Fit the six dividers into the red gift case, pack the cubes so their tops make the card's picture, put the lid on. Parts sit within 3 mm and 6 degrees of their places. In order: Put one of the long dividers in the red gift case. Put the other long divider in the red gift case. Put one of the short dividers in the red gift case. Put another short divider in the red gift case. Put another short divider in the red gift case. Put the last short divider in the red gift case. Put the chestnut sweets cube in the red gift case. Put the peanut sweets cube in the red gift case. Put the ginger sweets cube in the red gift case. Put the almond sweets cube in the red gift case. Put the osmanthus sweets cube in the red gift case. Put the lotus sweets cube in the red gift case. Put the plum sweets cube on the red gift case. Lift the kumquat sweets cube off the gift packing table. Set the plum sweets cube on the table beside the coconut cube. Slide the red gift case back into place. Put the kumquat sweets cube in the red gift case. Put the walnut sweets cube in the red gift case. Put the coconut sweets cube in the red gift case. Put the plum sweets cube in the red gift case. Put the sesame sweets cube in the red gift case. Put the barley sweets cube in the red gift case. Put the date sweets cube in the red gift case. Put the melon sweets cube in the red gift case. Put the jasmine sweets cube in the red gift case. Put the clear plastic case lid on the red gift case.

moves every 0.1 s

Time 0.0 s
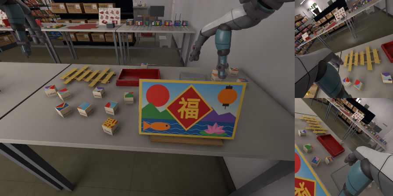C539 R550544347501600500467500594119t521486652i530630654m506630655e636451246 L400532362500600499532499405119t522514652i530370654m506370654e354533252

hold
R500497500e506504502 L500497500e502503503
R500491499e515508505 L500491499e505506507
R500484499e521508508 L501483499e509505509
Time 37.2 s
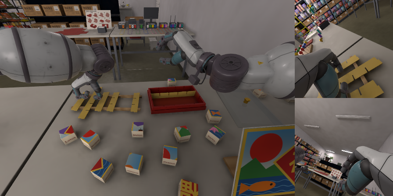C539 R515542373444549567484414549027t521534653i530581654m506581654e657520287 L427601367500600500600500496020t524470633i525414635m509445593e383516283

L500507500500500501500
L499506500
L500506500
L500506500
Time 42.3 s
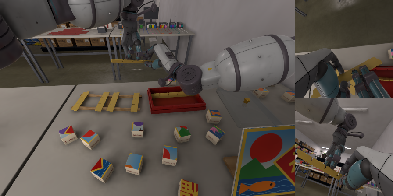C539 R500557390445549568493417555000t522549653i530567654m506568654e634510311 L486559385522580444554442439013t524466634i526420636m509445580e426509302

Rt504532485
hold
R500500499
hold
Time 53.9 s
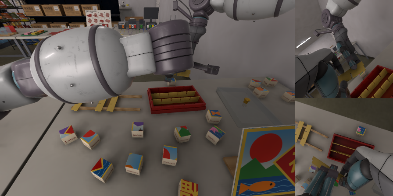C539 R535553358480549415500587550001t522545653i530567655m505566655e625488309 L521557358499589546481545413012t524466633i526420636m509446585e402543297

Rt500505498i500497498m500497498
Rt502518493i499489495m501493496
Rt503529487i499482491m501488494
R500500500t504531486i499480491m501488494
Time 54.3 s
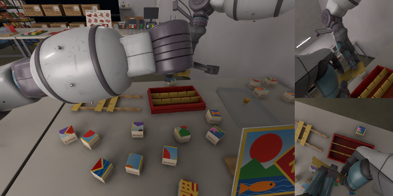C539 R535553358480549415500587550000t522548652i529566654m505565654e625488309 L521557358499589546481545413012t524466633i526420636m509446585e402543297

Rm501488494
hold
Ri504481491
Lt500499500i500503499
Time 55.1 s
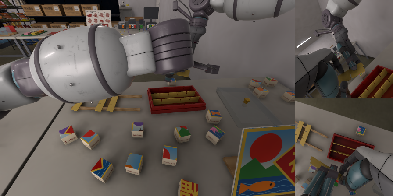C539 R535554358480549415500587550000t524548652i535564654m506565654e624488309 L521557358499589546481545413014t524467633i526419636m509446585e402543297

Lt500502500i500498500
L500495497t500505500i500495500
L500487492t500503500i500495500
L495478488500502500500t500501500i499496500m500500502
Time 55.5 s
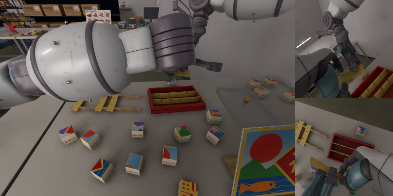C539 R535553358480549415500587550000t524548652i535564653m506565654e624488309 L521553356499589546481545413021t524471633i526414636m509446585e402542297

L487475486499505501500m500500505e483485491
R498502501502497502500 L471484492497510502500i499500499m500500506e462491479
R494505505506491505500 L455503502495516504500m500500505e445504466
R490509508511484509500 L442520510493520505500e436516455
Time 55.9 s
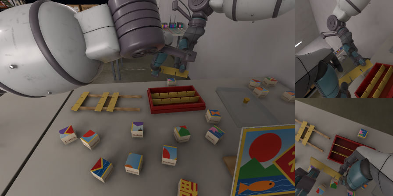C539 R534554359483551416494585553000t524548652i535564653m506565654e624489310 L511549353502590543468542415020t524470633i525413635m509446591e389539290

R487511511514478511500 L438526513493522505500m500500502e438517450
R487512512516475513500 L439525513493523504500e444513449
R488512512517474513500 L440525513493523504500
R489512511517475514500 L439525514493523505500
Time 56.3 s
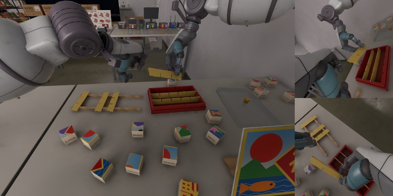C539 R530560364500567426462569562000t524548652i535564654m506565654e624492312 L487559358507594533440530426020t524470633i525414635m509446593e367544271

R489512511516475514500 L439526514493522505500
R489513511516475514500t501531486i493481491m501488494 L439526514493522505500
R489513511517474514500 L440526514493522505500
R490513511517475514500 L440526514493522505500
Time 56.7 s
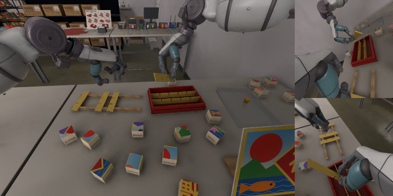C539 R525566370509585448426541553000t524547653i538562653m506565655e626499313 L460571363508597521416518449020t524470633i525414635m509446593e359547260

R491513511516475514500 L441527513493522505500
R491514510516475514500i490482490m501486492 L442526513493522505500e505509505
R490514510516474514500 L442526513493522506500e509504512
R491514510516474514500 L441526514493522507500e513501517
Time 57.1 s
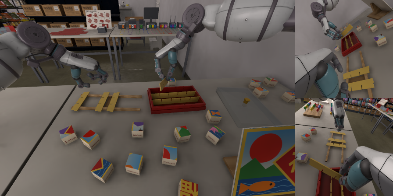C539 R521572375507596472405515529000t522547652i533564653m508565655e629507314 L436581368507599510403509476020t524470633i525414635m509446593e360552260

R491514511516475514500i495482490m499487493 L441527513493522507500e516501521
R492517511516475514500 L447528512493521506500e518499522
R493523510516476513500 L455530510494517506500
R495525508512481510500t504532485i493482490m502486492 L469530507495512505500
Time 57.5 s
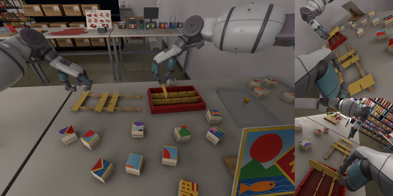C539 R517580381494600494400494496000t522547652i536562653m504565655e630516316 L416592372502600502400502502020t524470633i525414635m509446593e366553268

R497525505507490506500 L485528503
R499519502502496502500 L496521501
R499510499t505532486i497482491m501487493
R500502499500500500500
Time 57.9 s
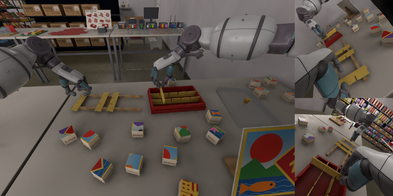C539 R517586382491600497401491490000t521548652i531565653m506564654e630521317 L414598372500600500400500505020t524470633i525414635m509446593e368556270

hold
hold
R499500500 L500501500
R498501500500499500500 L500503499
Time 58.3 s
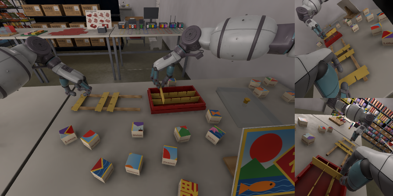C539 R517586382491600497401491490000t521548652i531565653m505564654e630521317 L414598372500600500400500505020t524470633i525414635m509446593e368555270

R497502500500498499500 L500505498
R497502500499497499500 L500505498
R497502500 L500506498500501500500
R498503500 L500506499
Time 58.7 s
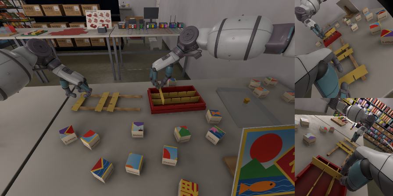C539 R516587381492600496401492487000t521548652i531565653m505564654e628521318 L414600371500600500400500505020t524470633i525414635m509446593e368557270

R500503500 L500507499
R500504500 L500505500
R500505500 L500504500
R500506500 L500501500
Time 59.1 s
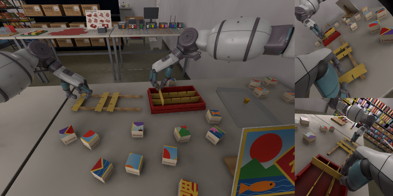C539 R515589382492600496401492487000t521548652i531565653m505564654e628521319 L414603371500600500400500505020t524470633i525414635m509446593e368558270

R500505500
R501506500t507532486i498482492
R500506499
R500506499
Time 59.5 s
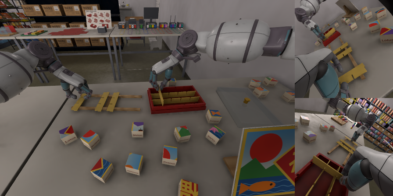C539 R515591382492600496401492487000t521548652i525565653m505565654e628522319 L414603371500600500400500505020t524470633i525414635m509446593e368558269

R500504499i503485494
hold
hold
Rt505530486i501481491
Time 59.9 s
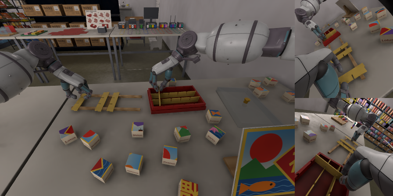C539 R515591382492600496401492487000t523549652i528567654m506564654e628522319 L414603371500600500400500505020t524470633i525414635m509446593e368558269

hold
R500500499500499500500
R501501500500495501500i504482493 L500501500
R502501501498488504500 L501504500500499500500
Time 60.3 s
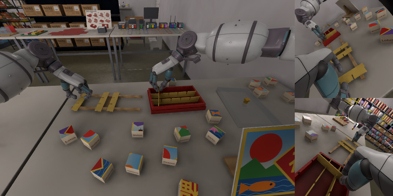C539 R515591382492600496402491484000t522549652i526567654m506563654e627523319 L414603371500600500400500505020t524470633i525414635m509446593e368558269

R502503502497488504500t504530486i503481492 L501505500
R501506501498493502500i501479490 L500506500
R500505500500498501500 L500504500e500498501
R500506499501499500500i498478489m501490494 L500503500
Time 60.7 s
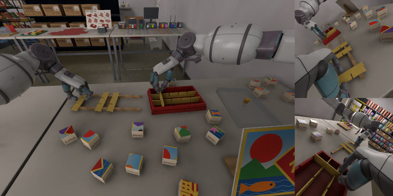C539 R516592382488599493404487474000t528548652i538566654m506561653e625525321 L414605371500600499400500505020t524470633i525414635m509446593e368559269

R501509498501499500500t497531485i491477488m501491495
R500500499500500500500 L500500500
R500499501t500530486i499479490 L500501500
hold
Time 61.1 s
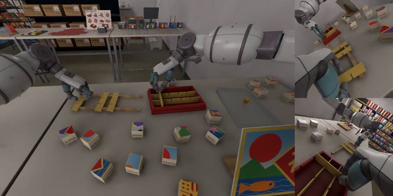C539 R516593382488599494404487474000t524549652i527567654m506563653e626525321 L414605371500600500400500505020t524470633i525414635m509446593e368558269

L500500500
Rt500529486i502480491
hold
R500499500501498499500
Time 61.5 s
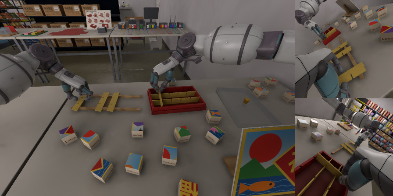C539 R516593382488599494404487473000t524549652i527567654m506563653e626526321 L414605371500600500400500505020t524470633i525414635m509446593e368558269

R501496499501495499500t499529486
R501495499501494499500
hold
R500500499
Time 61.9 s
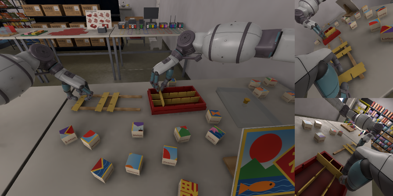C539 R516591382489599495406488468000t524549652i527567654m506563653e625525322 L414605371500600500400500505020t524470633i525414635m509446593e368558269

Rt498529487
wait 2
R500501500
R500502500500499501500
R500504499t497529487i502479491
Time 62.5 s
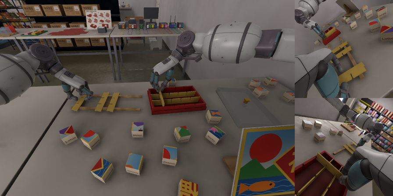C539 R516592382489599494406488468000t524549652i527567654m506563653e625525322 L414605371500600500400500505020t524470633i525414635m509446593e368558269

R501506499
R501507499
R500507499501500500500
R501507499502499500500
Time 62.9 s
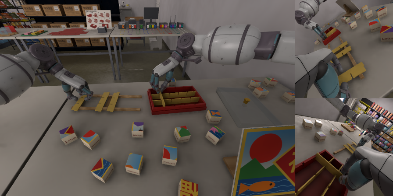C539 R516594382488599495406487467000t524549652i530567654m506563654e625526322 L414605371500600500400500505020t524470633i525414635m509446593e368558269

R501508499t495529487i499478490
R501507499501500500500
R500507499
R500506500
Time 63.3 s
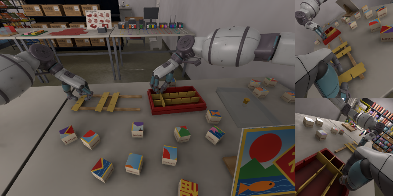C539 R516596381488599496407488467000t523549652i527567654m506563654e625527322 L414605371500600500400500505020t524470633i525414635m509446593e368558269

R500500501500500500500
hold
R500501501
hold
